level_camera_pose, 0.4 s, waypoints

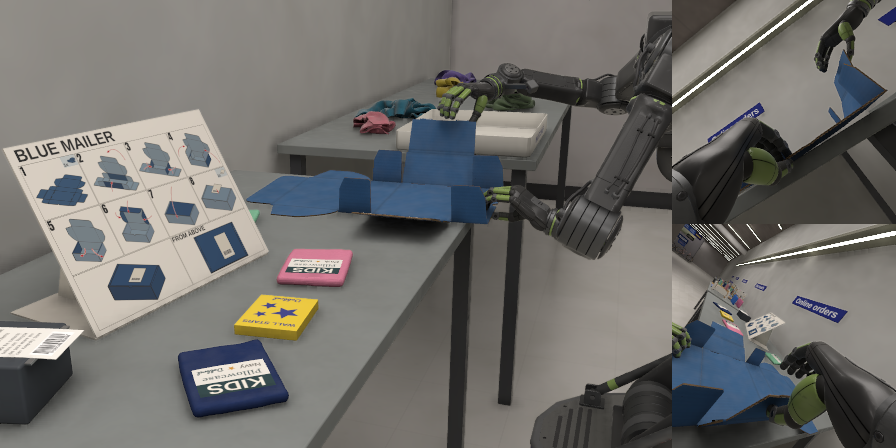R 301 301 1809, -48 78 -40, -60 -62 -51, 56, tips 15 11 124, 21 83 126, 4 83 125, -12 83 122, -28 86 109. L 330 461 1555, -80 41 44, 36 91 -19, 0, tips 17 -44 123, 21 -57 123, 5 -57 120, -12 -73 122, -28 -75 109. Base. Camera 466, 0 30 95, 100 1 0
R575575702452578460440438449056t500500500i500500500m500500500r500500500l500500500 L582615639420541544536591481000t500500500i500500500m500500500r500500500l500500500 B500500500

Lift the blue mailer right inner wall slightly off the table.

R579576713453578460440438449055t501502499l500501500 L581611639434565538559576473000t501475487i500510495m500510495
